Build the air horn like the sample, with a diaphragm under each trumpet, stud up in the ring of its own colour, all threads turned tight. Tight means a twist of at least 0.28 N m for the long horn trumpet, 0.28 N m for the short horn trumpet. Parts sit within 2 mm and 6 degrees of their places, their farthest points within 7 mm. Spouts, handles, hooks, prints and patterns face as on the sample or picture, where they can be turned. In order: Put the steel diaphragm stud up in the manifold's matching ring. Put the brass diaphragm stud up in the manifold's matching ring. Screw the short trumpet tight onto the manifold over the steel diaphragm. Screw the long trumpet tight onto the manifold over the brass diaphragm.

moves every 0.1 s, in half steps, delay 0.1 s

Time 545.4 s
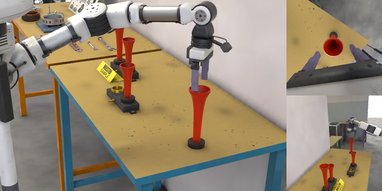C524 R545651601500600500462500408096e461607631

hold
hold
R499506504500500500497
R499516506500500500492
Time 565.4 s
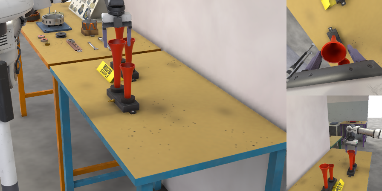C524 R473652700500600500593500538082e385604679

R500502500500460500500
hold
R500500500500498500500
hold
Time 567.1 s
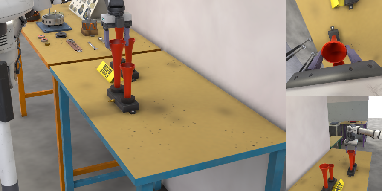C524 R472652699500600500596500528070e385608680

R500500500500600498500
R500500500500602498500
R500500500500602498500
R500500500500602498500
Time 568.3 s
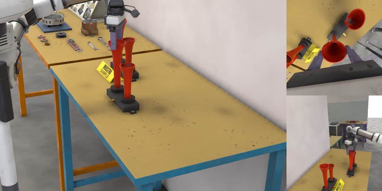C524 R472652700499600500459500409070e386614682

R502500498500602498500
R502500498500602498500e500506502
R503500497498602498500e495490497
R503500497498602498500
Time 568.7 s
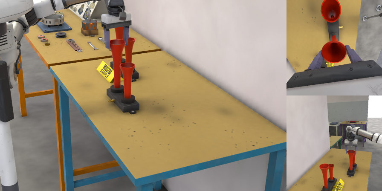C524 R472652700499600501408499462070e386614682

R503500497498602498500
R501500496498602498500
R501500496498592498500e494498499
R501500496498578498500e493482494
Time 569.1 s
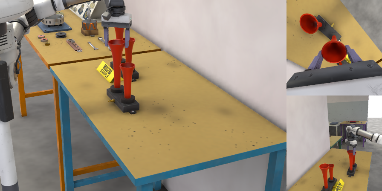C524 R472652700499600501406499533070e387615682

R501500496498562498500
R501500496498550498500
R501500496498536498500
R500500498498524498500
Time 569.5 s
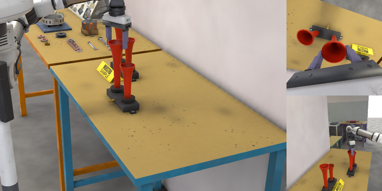C524 R472652700499600501421499562071e387614682

R500500500500500500500
hold
hold
hold
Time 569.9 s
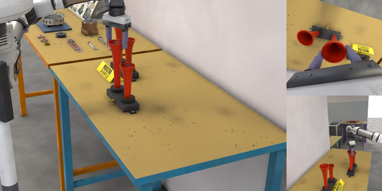C524 R472652700499600501421499562071e386614682

hold
R500500500500500500500
R500500500500508500500
R500500500500514500500
R500500500500514500500
hold
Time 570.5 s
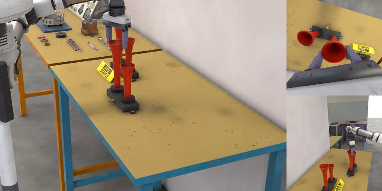C524 R472652700499600501422499563071e386614682

R500500500500500500500
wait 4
R500500500500510500500
R500500500500516500500
R500500500500518500500
R500500500500500500500
hold
hold
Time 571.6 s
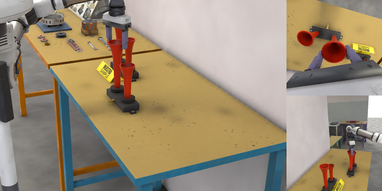C524 R472652700499600501423499563071e387614682

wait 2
R500500500500508500500
R500500500500516500500
R500500500500516500500
R500500500500500500500
hold
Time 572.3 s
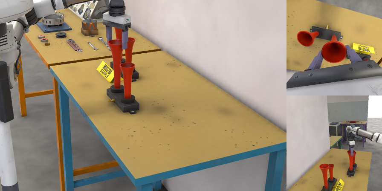C524 R473652700499600501423499564071e387614682

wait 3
R500500500500502500500
R500500500500508500500
R500500500500516500500
R500500500500518500500
hold
R500500500500498500500
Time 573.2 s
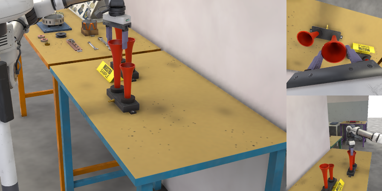C524 R473652700499600501424499565071e387614682

hold
hold
hold
hold
R500500500500508500500
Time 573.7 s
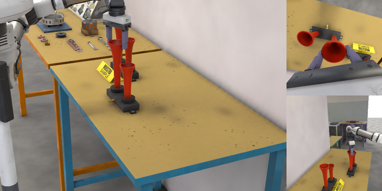C524 R473652700499600501423499564071e387614682

R500500500500516500500
R500500500500516500500
hold
R500500500500500500500
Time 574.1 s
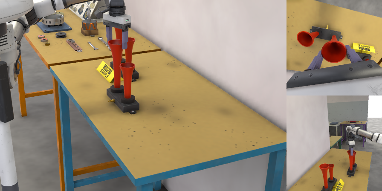C524 R473652700499600501424499565071e387615682

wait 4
R500500500500508500500
R500500500500516500500
R500500500500516500500
R500500500500500500500
hold
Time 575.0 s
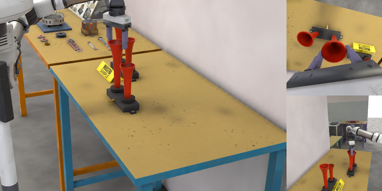C524 R473652700499600501424499566071e387614682

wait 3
R500500500500502500500
R500500500500508500500
R500500500500516500500
R500500500500518500500
R500500500500500500500
hold
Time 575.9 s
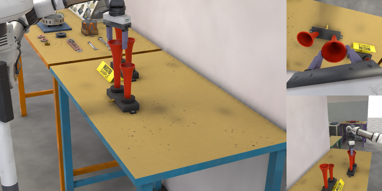C524 R473652700499600501425499566071e387615682

hold
hold
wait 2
R500500500500508500500
R500500500500516500500
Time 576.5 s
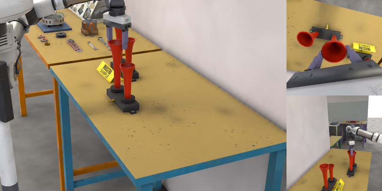C524 R473652700499600501425499567071e387615682

R500500500500516500500
R500500500500500500500
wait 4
R500500500500502500500
R500500500500508500500
R500500500500516500500
R500500500500516500500
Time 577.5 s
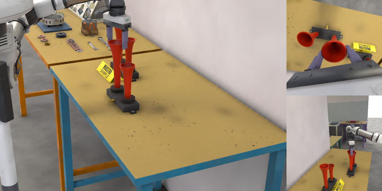C524 R473652700499600501426499567071e387615682

R500500500500516500500
R500500500500500500500
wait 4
R500500500500502500500
R500500500500506500500
hold
hold
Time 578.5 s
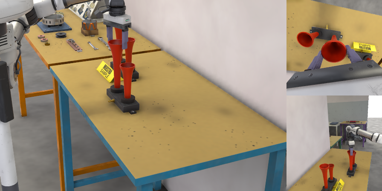C524 R473652700499600501426499568071e387615682

R500500500500506500519
hold
hold
hold
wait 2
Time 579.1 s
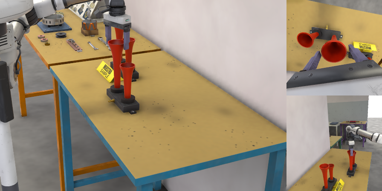C524 R473652700499600501428499569090e387615682

hold
hold
R500490500
R500476500
R498458500
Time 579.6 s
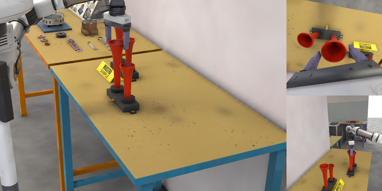C524 R473651700499600501428499569090e387614682

R497444497505500497512
R485440483515500487500
R473444466527500477520
R462456457532500474500
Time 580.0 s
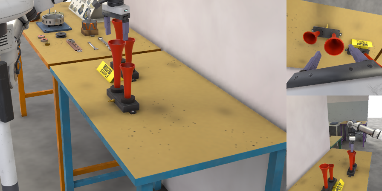C524 R471639698506599509428498569101e379608680

R462468455530500476500
R473482466518500483500
R482490480508500491500
R491496492
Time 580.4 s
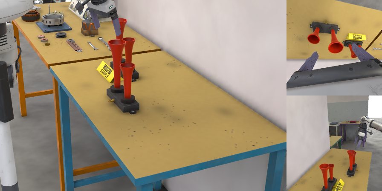C524 R463633689521594527428496569110e365606677

hold
hold
R500502500500500500500
hold
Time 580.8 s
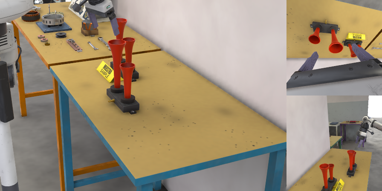C524 R463633689521594527428497569110e365606677

R500500500
hold
hold
hold
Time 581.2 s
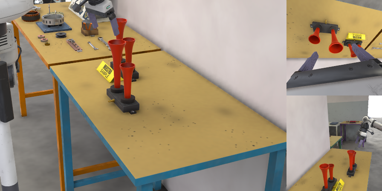C524 R463633689521594527428497569110e365606677

hold
hold
hold
hold
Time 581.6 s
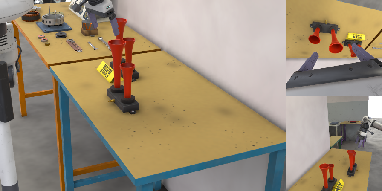C524 R463633689521594527428497569110e365606677

done
